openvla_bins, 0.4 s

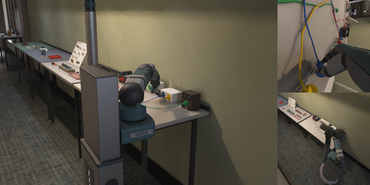R 164 18 2129, 61 61 50, -55 -12 83, 5, tips 16 33 125, 17 60 125, 7 45 63. Base. Camera 683, 0 -96 -29

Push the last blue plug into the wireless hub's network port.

133 126 129 128 128 128 0 130 139 122 131 119 122 128 128 128 128 128 128
